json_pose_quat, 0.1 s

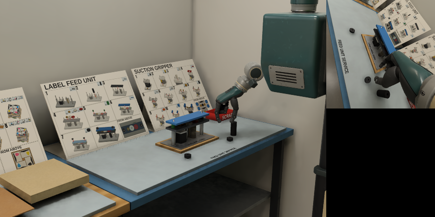R 444 -203 103, 1 -1 -100, 75 67 1, 19, tips 14 23 124, 15 71 125, 6 44 71, -10 42 62, -22 40 56. Base. Camera -529 1175 597, 67 -70 -26, -72 -69 0
{"arm": {"position": [0.444, -0.203, 0.103], "rotation": [0.008, 0.409, 0.913, -0.001], "gripper": 0.019, "thumb": [0.014, 0.023, 0.124], "index": [0.015, 0.071, 0.125], "middle": [0.006, 0.044, 0.071], "ring": [-0.010, 0.042, 0.062], "little": [-0.022, 0.040, 0.056]}, "base": [0.000, 0.000, 0.000]}

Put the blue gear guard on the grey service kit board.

{"arm": {"position": [0.464, -0.180, 0.128], "rotation": [0.005, 0.487, 0.873, 0.005], "thumb": [0.015, 0.023, 0.124], "index": [0.015, 0.070, 0.125], "middle": [0.006, 0.044, 0.073], "ring": [-0.010, 0.042, 0.064], "little": [-0.022, 0.040, 0.059]}}
